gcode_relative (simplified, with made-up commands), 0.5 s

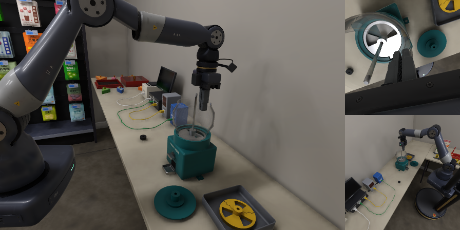R 615 150 286, 1 -5 -100, 25 -97 5, 3. Camera 439 -480 518, 10 92 -39, 99 -9 5

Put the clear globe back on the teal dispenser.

G91 G1 X0.5 Y-3.5 Z-6.2 A1.9 B0.4 C-0.2 S0.9
